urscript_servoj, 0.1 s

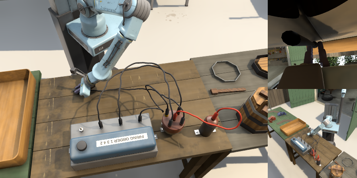R joints -5 63 -43 121 -32 24 -56, 340 -313 19, -47 -59 -66, 79 -62 0, 14. Torso joints 528. Base. Camera 1018 -512 923, -44 38 -82, 66 76 0
servoj([-0.0874, 1.1023, -0.7588, 2.1173, -0.5583, 0.4166, -0.9711])
rq_move(207)
set_torso([0.528])
set_base([0.000, 0.000, 0.0000])

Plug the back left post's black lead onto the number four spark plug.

servoj([-0.0551, 1.0091, -0.7487, 2.1242, -0.5718, 0.4412, -1.0205])
rq_move(255)
set_base([0.000, 0.000, -0.0004])
